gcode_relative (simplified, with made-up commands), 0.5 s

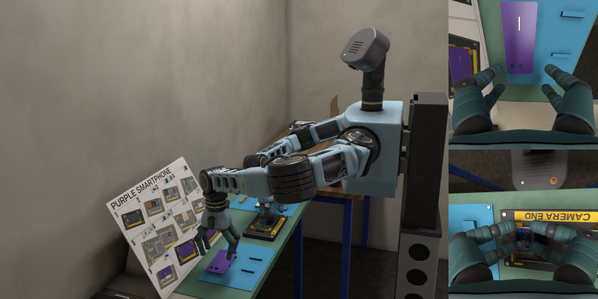R 358 -19 822, -28 -16 -95, 1 99 -17, 16, tips 19 -17 109, 19 16 109, -19 16 109, -19 -16 109. L 427 342 874, 0 0 -100, -100 -4 0, 63, tips 19 40 131, 19 -40 131, -19 -40 131, -19 40 131. Base. Camera -43 1345 1512, 38 -88 -29, -92 -39 -4

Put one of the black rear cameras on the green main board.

T1 G91 G1 X10.5 Y-51.7 Z19.9 A2.5 B-0.2 C0.0 S10.5
T1 M100 (thumb) 0.0 3.6 -1.8
T1 M100 (index) 0.0 -4.3 -2.3
T1 M100 (middle) 0.0 -3.9 -2.0
T1 M100 (ring) 0.0 4.6 -1.7
T2 G91 G1 X0.0 Y0.0 Z0.0 A0.0 B0.0 C0.0 S63.9
